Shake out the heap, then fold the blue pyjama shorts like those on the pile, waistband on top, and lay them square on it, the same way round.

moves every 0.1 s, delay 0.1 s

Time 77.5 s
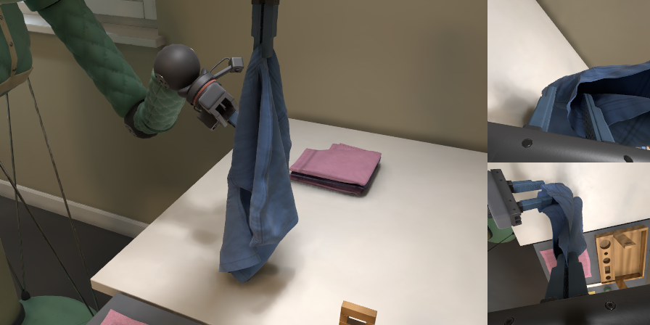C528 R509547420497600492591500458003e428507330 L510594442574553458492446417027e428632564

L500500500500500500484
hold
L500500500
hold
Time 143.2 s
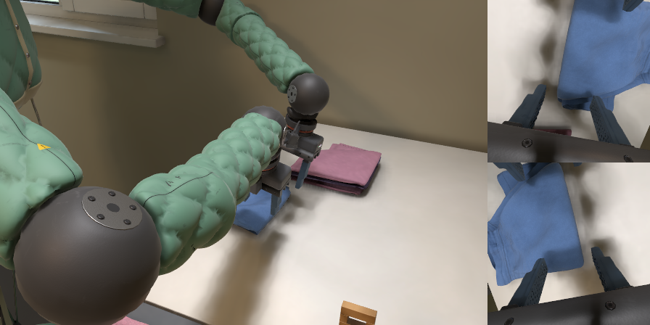C528 R510639459500595532585517450061e467562326 L526639485481598503415483550061e479557593

R497523501 L497524500
R499521500 L498521500
R499517499 L499516499
R498513499 L499513499
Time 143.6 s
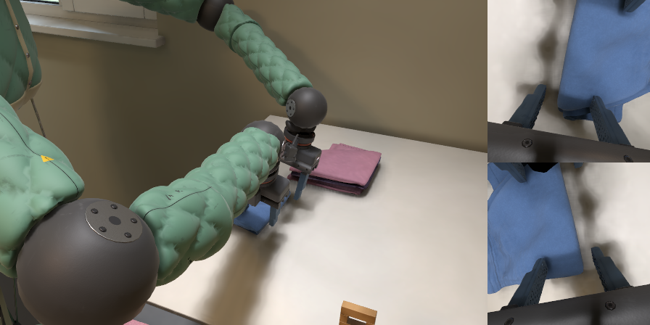C528 R510649460500595532585517450061e465568328 L525649485481598503415482550061e478562591

R499508499e501503504 L499509499
R499505499 L499506500
R500502500 L499502500
L499500500
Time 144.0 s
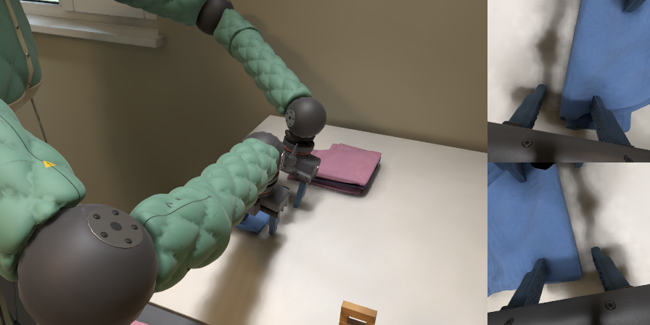C528 R510652460500595532585517450061e465568328 L525653485481598503415482550061e477563591

hold
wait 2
R498500500501500500491 L498500500500501500491
R497501501501500500482 L497501501500501500482
R496501502 L496501502
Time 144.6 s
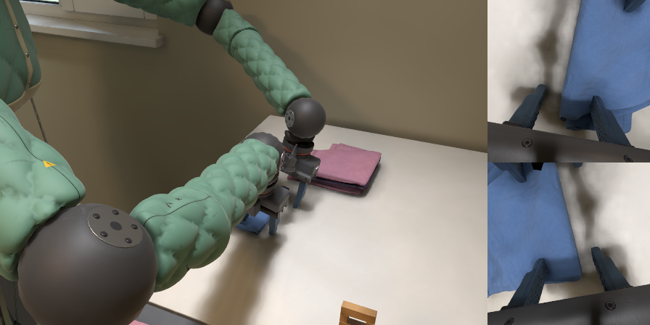C528 R510652460500595532585517450061e465569328 L525653485482598503415483550061e477563591

R495501502500500500485 L495502502500500501479
R495501502 L495501502
R495500502500500500491 L495500502500500500491
R495500502 L495501502
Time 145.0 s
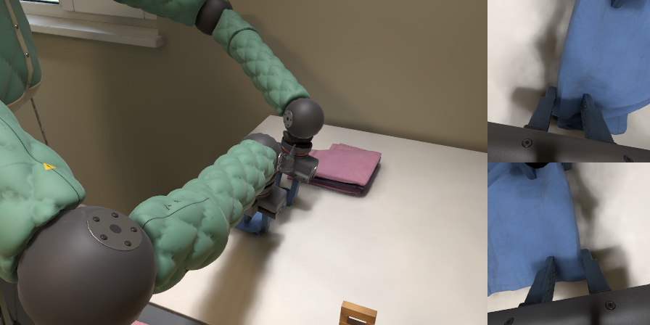C528 R509653460500595532585517450034e465569328 L524653486481598503415483550034e477563592

R496501501500500501490 L496501501500500500490
R496501501 L496501501
R496502501500500500492 L495503502500500500493
R495502502 L495502502
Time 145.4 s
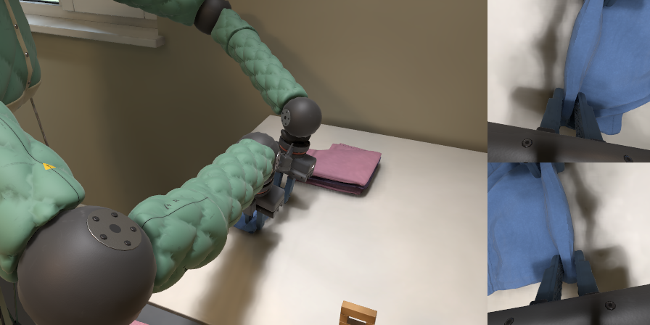C528 R507653461500595532585517450018e465570329 L523653487481598503415483550017e476563592

R495502501500500500495 L495503503500500500494
R495502501500500500495 L495503503500500500494
R495503501 L495504502
hold
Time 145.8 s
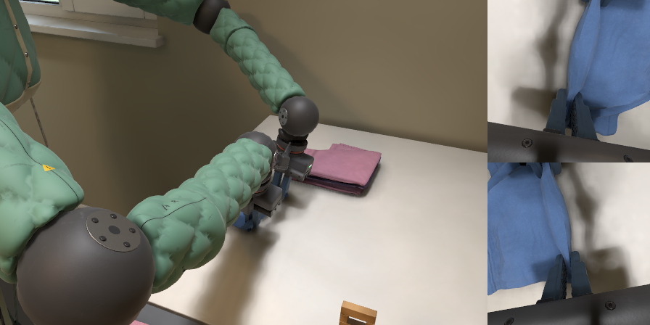C528 R506652462500594533585517450008e464570329 L521653487481598503415483550008e475563593

R496502500
hold
hold
hold
R496490500499500500500 L497490502500500499500
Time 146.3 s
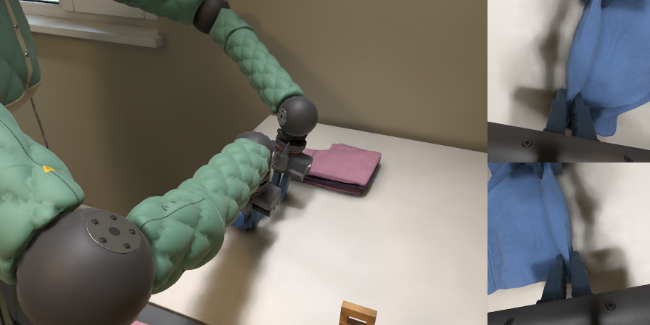C528 R506652462500594533585517450008e464570329 L521653487482598502415483550008e475563594

R495477500498500499500 L496477503e502489505
R495468501498500498500 L495468502499500498500
R495465501e508484499 L495465501499500498500
R494465501499500499500e508483499 L495465502
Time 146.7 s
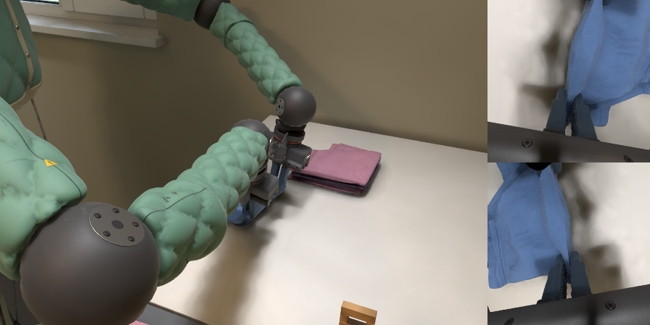C528 R505644463502595531585515449007e466565327 L520644488483599501415485551008e475558598

R495466501499500499500 L495466502500500499500
R495467501499500499500 L495466502499500498500
R495468501499500499500 L496466502
R495467502 L496466503
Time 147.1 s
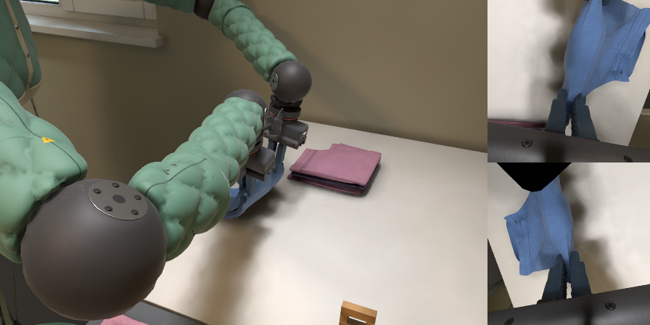C528 R503630463504595530585513449007e469559327 L518631489486599500415488551008e473552602

R495466503500500499500 L496466503500500499500
R495467504e508484503 L496467504e501485505
R496468505 L497466505
R497467506499499499500 L498466506
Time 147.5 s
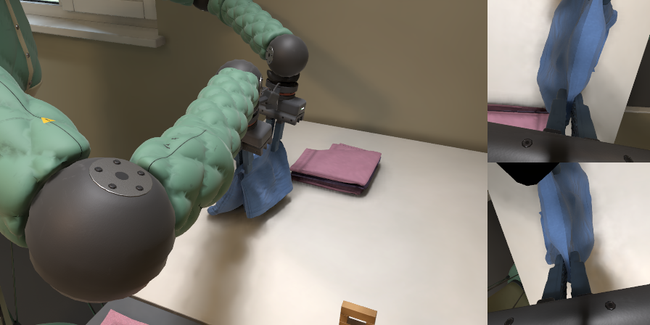C528 R502619465505595530585512449007e470555326 L517619490487599500414489550008e473548605

R497467507 L498467508500500500500
R498468510 L499468510
R500471512 L500470513
R502474517 L502473517500500500500
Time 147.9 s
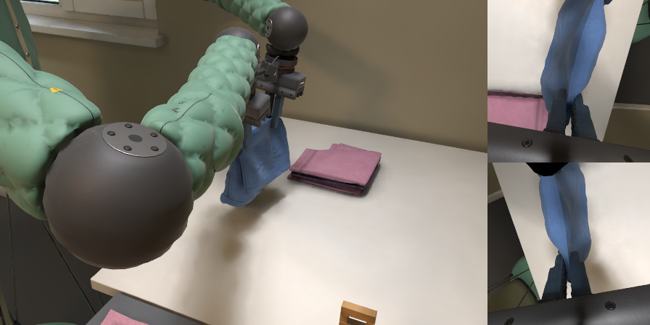C528 R501606469506596529586510450007e474548329 L516606494487599500414489550008e471542609

R505477521 L505476522
R507482524500499501500 L507482525
R508484526e516494526 L509484527501499501500e492489512
R510487526e515495527 L509487528
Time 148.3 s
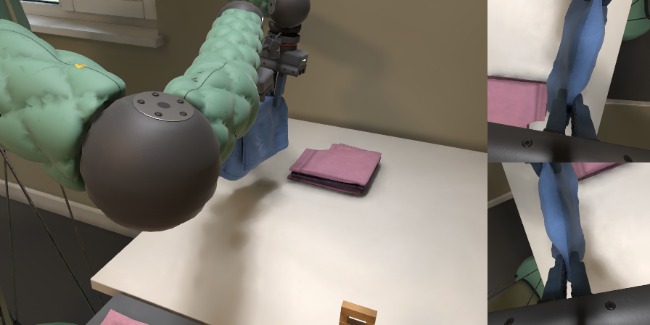C528 R503597477505596529586511450007e480545337 L518597503487599499414489550008e467537615

R511489527501500500500e514497528 L510489529
R511494528501499501500e512502528 L510494528501499500500
R511497528501499501500e512502530 L511497528501499501500
R511499528 L512498529
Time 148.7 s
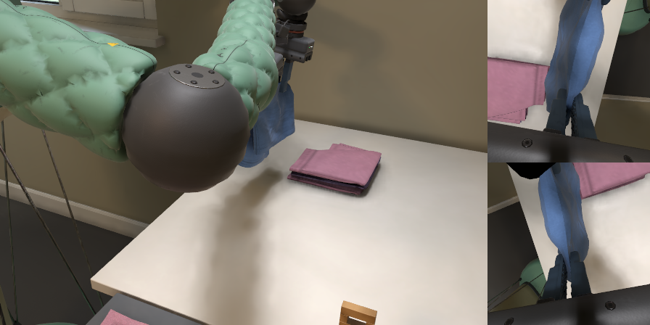C528 R509593490503595530586512451007e487543351 L523593516486599500414488549008e461532622

R512499528501500501500 L511499530
R512499528 L511499529501499500500
R512499528501499501500 L512498529501499501500
R512500528 L512498529
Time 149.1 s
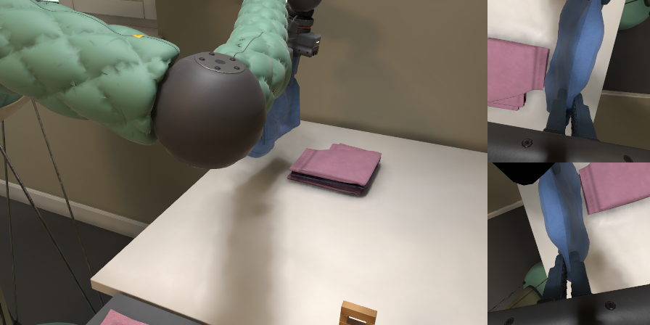C528 R514593501502595530586514451007e490543360 L528594527485599500413487548008e457531625

R512500527 L512499528501500501500
R512501528501500501500 L512500528502500501500
R512502528 L512501528e499498501
R512504527501500501500 L512503528501500501500e499498501
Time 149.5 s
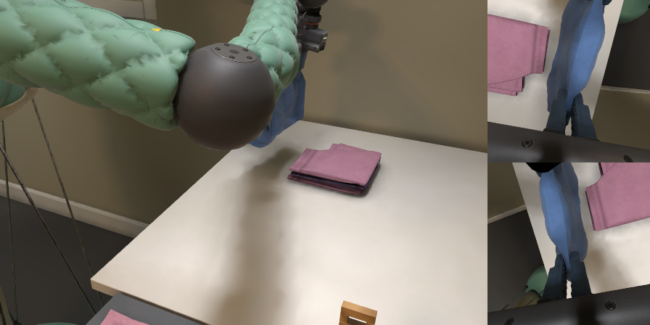C528 R520594515500595531587516452007e494545375 L534594541482598501413484548008e453530628

R511504525501500501500 L511504526
R507503516 L507502517
hold
hold
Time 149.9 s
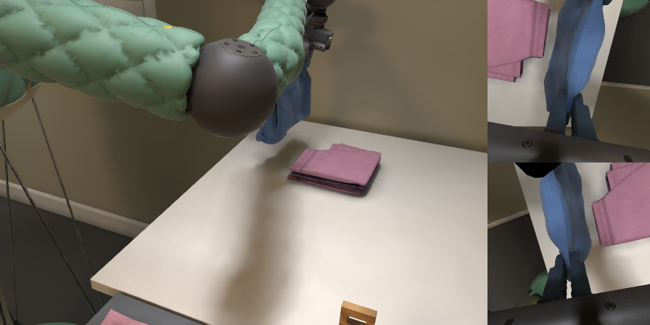C528 R524595524498595532586517453007e494546383 L538596550481598501414483547008e451529630

L498497498501500500500
L499498499
hold
hold
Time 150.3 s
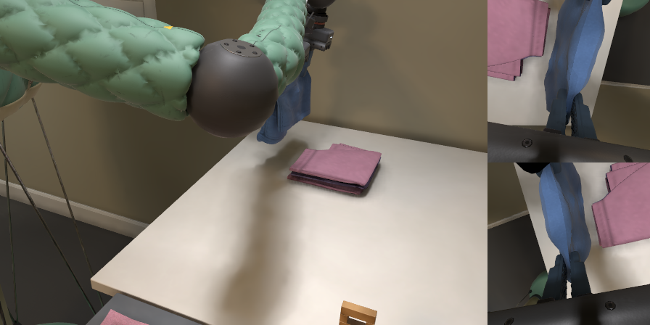C528 R524595524499595532586517453007e494546383 L538596550481598502414483547008e451529630

hold
hold
hold
hold
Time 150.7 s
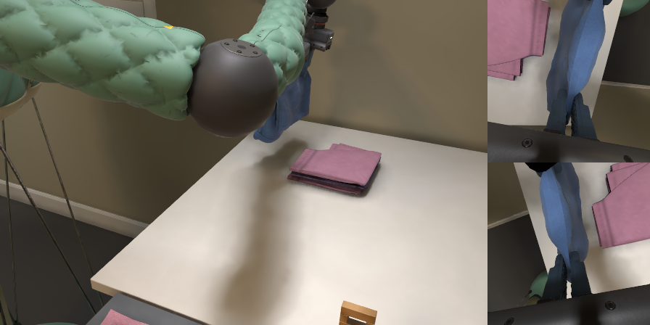C528 R524595524499595532586517453007e494546383 L538596550481598502414483547008e451529630

hold
hold
hold
hold
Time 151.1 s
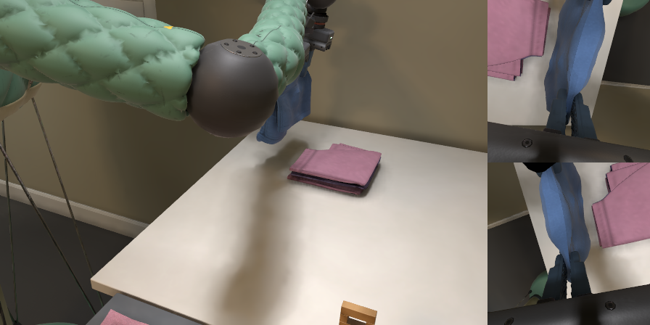C528 R524595524499595532586517453007e494546383 L538596550481598502414483547008e451529630

hold
hold
hold
hold
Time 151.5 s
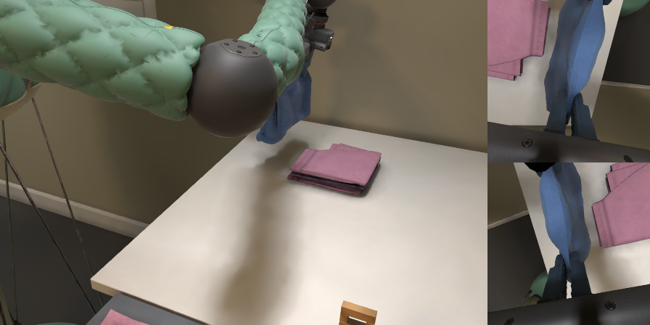C528 R524595524499595532586517453007e494546383 L538596550481598502414483547008e451529630

hold
hold
hold
hold
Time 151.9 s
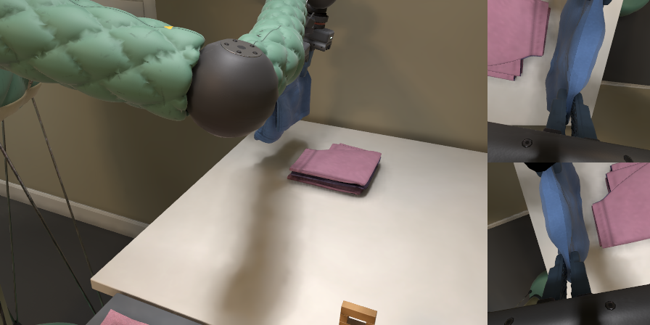C528 R524595524499595532586517453007e494546383 L538596550481598502414483547008e451529630

hold
hold
hold
hold
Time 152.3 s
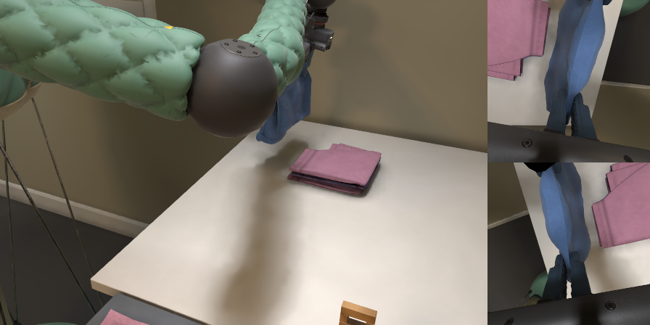C528 R524595524499595532586517453007e494546383 L538596550481598502414483547008e451529630

hold
hold
hold
hold
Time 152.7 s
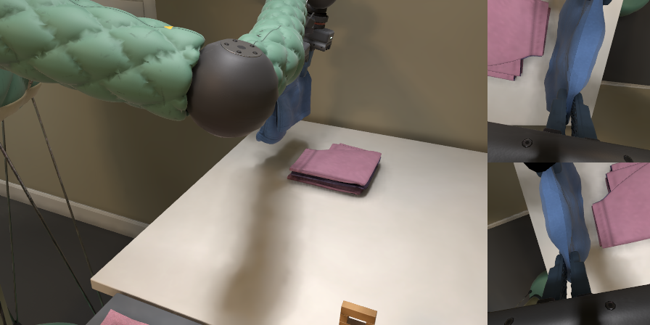C528 R524595524499595532586517453007e494546383 L538596550481598502414483547008e451529630

hold
hold
hold
hold
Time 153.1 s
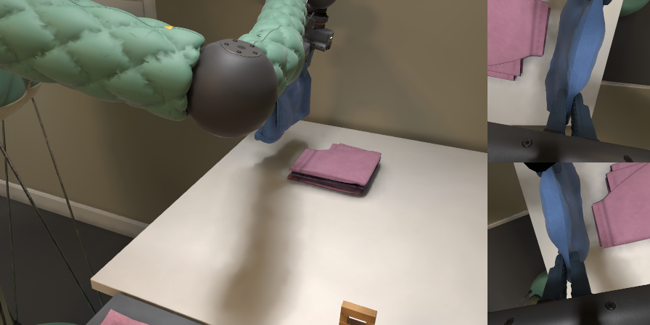C528 R524595524499595532586517453007e494546383 L538596550481598502414483547008e451529630

hold
hold
R505506495502500503500 L505506496502500503500
R512514492503500506500e496515500 L512514493504500506500
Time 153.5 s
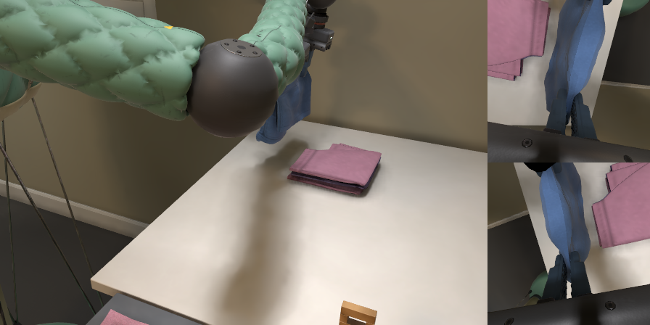C528 R524595524499595532586518453007e494547382 L538596550481598502414482547008e453530628

R517520489504500508500e495518500 L516519490505500507500
R517520490504500508500 L517519490504500507500
R515519490504500507500 L515517491504500506500
R514517491504500506500 L514517492504500506500
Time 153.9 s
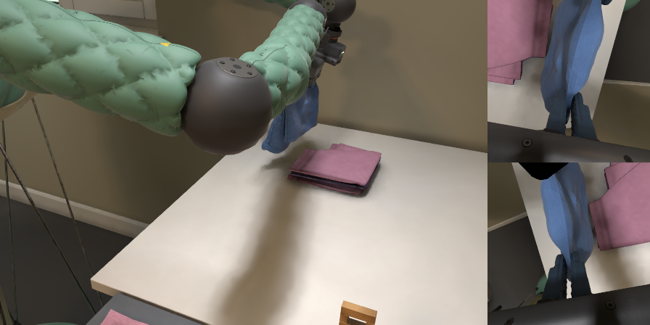C528 R530603521490592537584528454007e493552381 L544603547472596507416472546008e461533621

R515518491504500506500 L515517492504500506500
R517518491503500505500 L516518492503500505500
R517519490503500505500 L517517491503500505500
R517517490503500505500 L517517491503500505500e527510466
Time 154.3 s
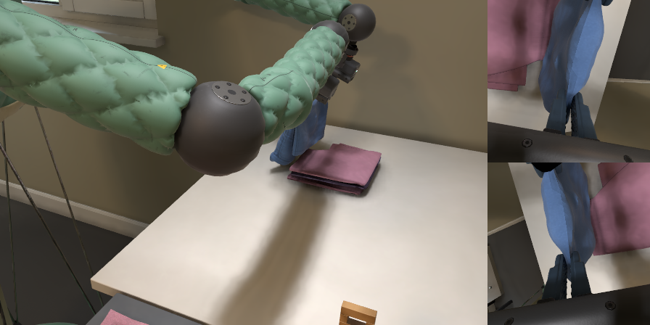C528 R537611518482589541582537456007e490559381 L551611543464592511419463544008e470537612

R517517490503500504500 L518516490503501504500
R517516490502500503500 L518516491502501502500
R518517489501500502500 L518516490502500501500
R518517489501500502500 L518516490502500501500
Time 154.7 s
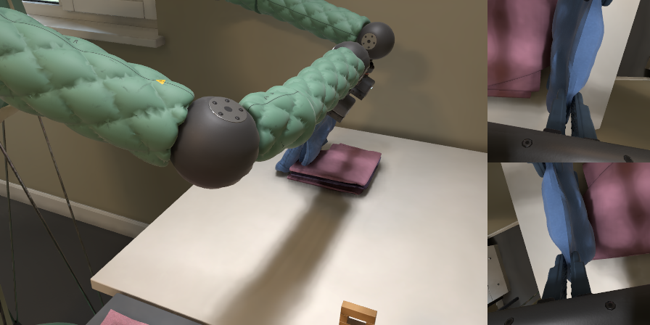C528 R546619513476586545579544457007e488564383 L560620539458589515421456543008e480542598

R518517489501500502500e500506518 L518516490501500502500
R518516489501500502500e500504518 L518516490501500502500
R519515489 L519516490
R519516489500500501500 L519516490501500500500
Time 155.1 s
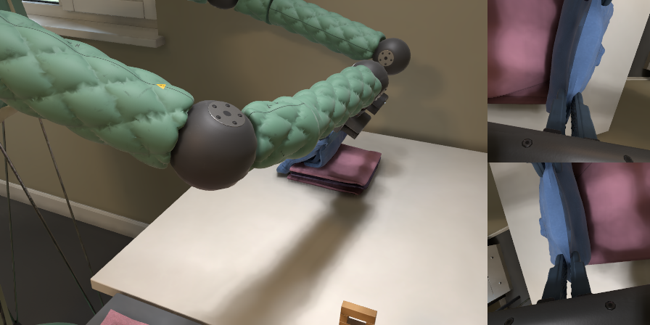C528 R553626510474585546578547458007e488566385 L567627536455588516423453542008e485545590

R519516490 L518516491501500500500
R518516490501501501500 L518516491501501501500
R518516490501501501500 L519516490501501501500
R517516490501500501500 L518515490501500501500
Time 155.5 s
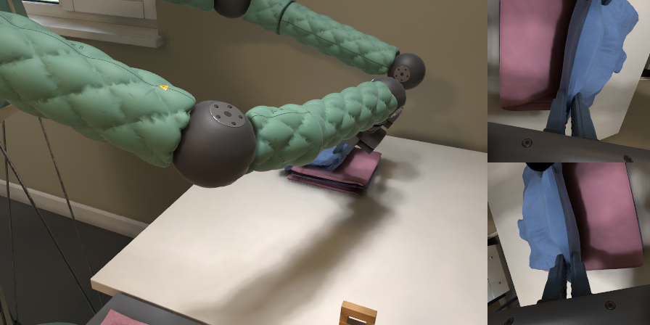C528 R561633506472584546577548458007e488568390 L575634532454587516423451542008e491549578

R510510493 L511509494501500500500
hold
R499497499500500500500
hold
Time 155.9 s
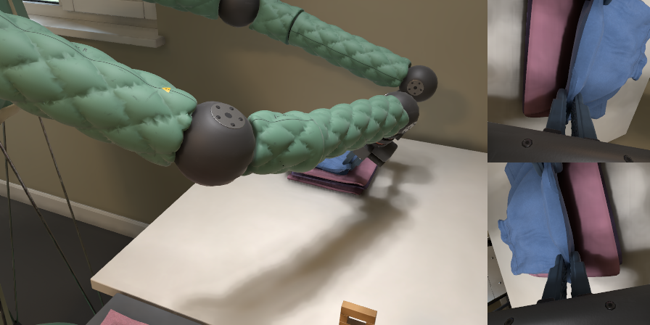C528 R566639504471583547576550459007e487569394 L581639530452586517424450542008e494551568

hold
L500498499
hold
R501498497 L501499497
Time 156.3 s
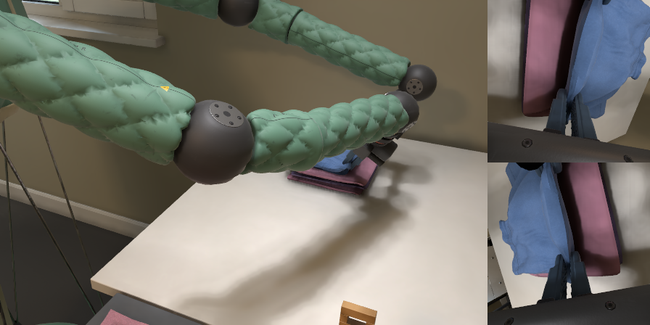C528 R566638504471583547576550459007e487569395 L580639530453586517424450542008e494551568

R502499496 L502499496
R503500495 L503500495
R503500495 L504500496
R503500495 L503501496
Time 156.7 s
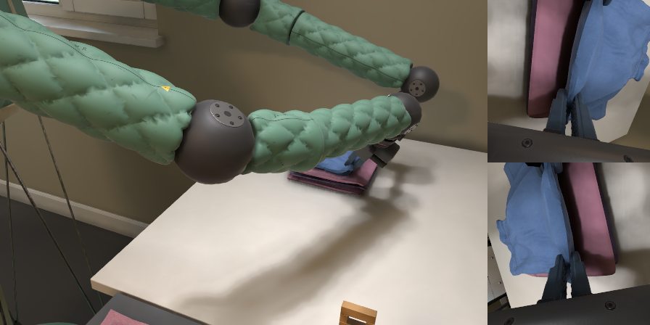C528 R567639503471583547576550459007e487569395 L582640528453586517424450542008e495552566

R503501495 L503501495
R503502495 L503502495
R503502495 L502501496
L500500498
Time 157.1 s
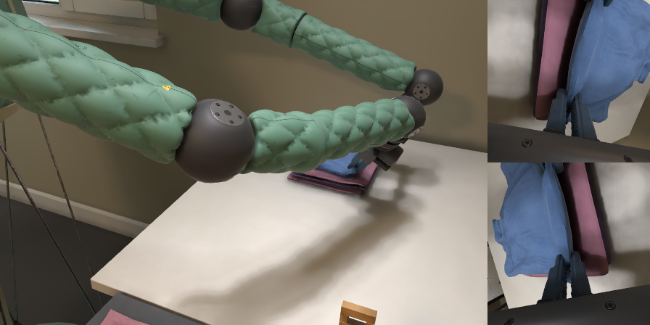C528 R569641501471583547576550459007e487569396 L584641527453586517424450542008e496553561

hold
hold
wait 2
R499498498
R499498498500500500509 L499498499500500500508
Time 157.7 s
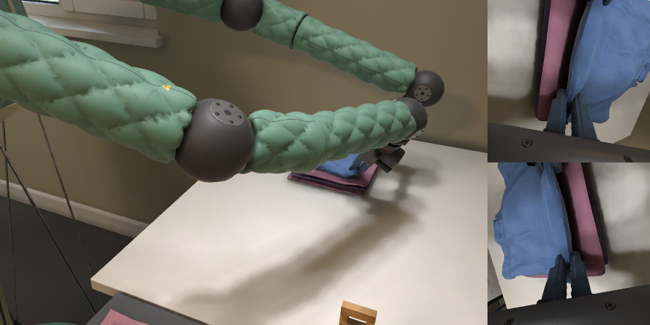C528 R570641500471583547576550459007e487569397 L584641526453587517424450542008e496553561

hold
R499498498500500500513 L499498498500500500520
R500497499 L500498498
R501496498 L501497498
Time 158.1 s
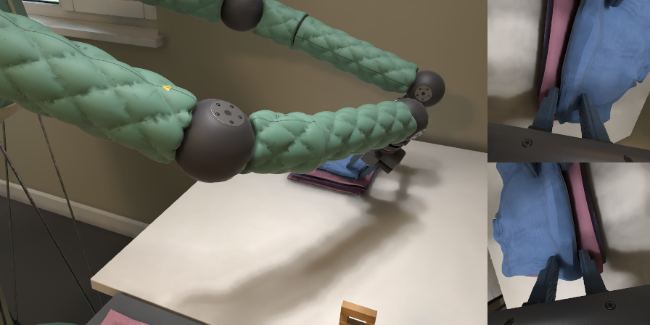C528 R570641500471583547576550459029e487569397 L585642526453586517424450542028e496553560

R502495498499500499500 L502495498500500499500
R504494497499500498500 L503494497500500498500
R506492496499500497500 L505492496499500497500e507498479
R508490494498500496503e504489513 L508490494498500496503
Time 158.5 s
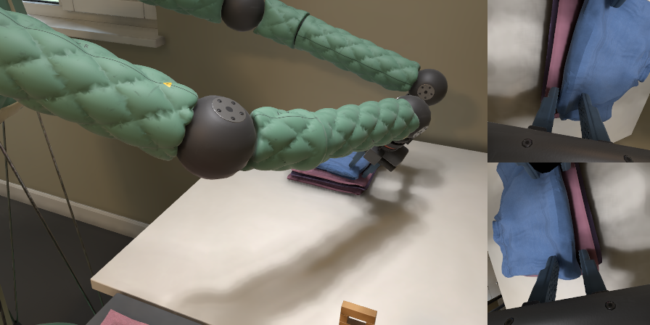C528 R572639499473584546577548458029e488568397 L587640525455587517423452542028e497552559

R510488493497500494500 L510486494497500494500
R511484494496500493500 L510485493496500493500
R508481495496500493500 L508482495496500493500
R506477496496500492500 L506478495496500492500
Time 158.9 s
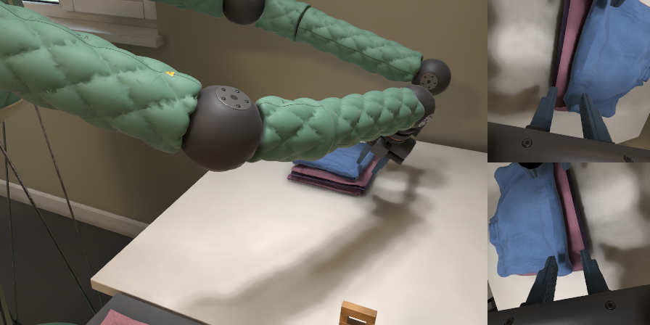C528 R577634497480589542581539456032e490562394 L591635523462592512419461544031e497548563

R503472497496500491500 L502471498496500491500
R497468498495500492514 L498468500495500491514
R488466496495500493500e506481489 L492465504496499492500
R481466492495500494513 L486466507497499493514
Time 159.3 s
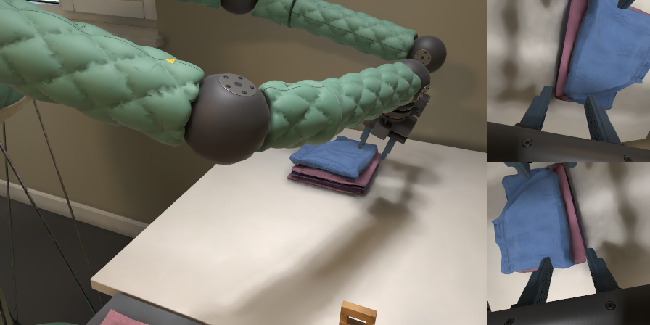C528 R576622496491593536585526454046e492555386 L591623523474596507415474546045e493543576

R477468488494500494500 L483467508498498493500e488488528
R474469488494500495512 L483469507498498493511
R471472488495500495500 L483472507498499493500
R469476489495500496508 L483476508498499494509
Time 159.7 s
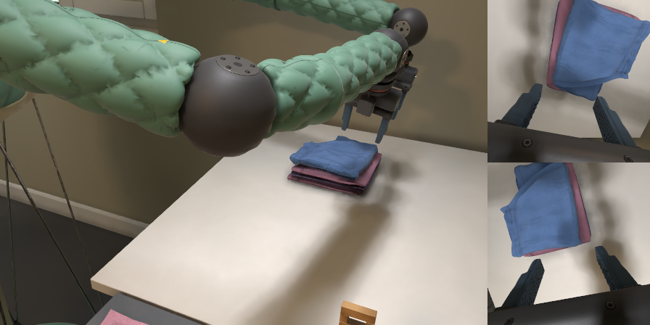C528 R568612492498596529586516452071e493548376 L585612526483598504412483545070e488538589

R467478489496501497500 L483477509498499495500
R465479490496502498508e499490485 L483479508499499496508
R464482490497503498500e498491484 L483480508499499497500
R464482491497502498508e498491486 L484481508499499497508
